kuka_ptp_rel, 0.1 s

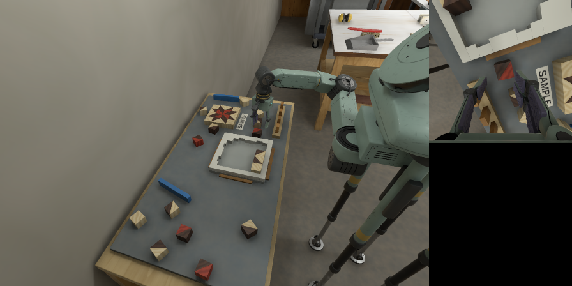R joints 91 105 -70 113 -68 102 -44, 582 -216 947, 0 1 -100, 95 -32 -1, 54. Torso joints 585. Base. Camera 473 688 1647, 28 -68 -68, -95 -32 -7

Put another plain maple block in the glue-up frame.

PTP_REL {A1 0.30, A2 -0.62, A3 -1.30, A4 -4.26, A5 -1.70, A6 -0.14, A7 -1.47}
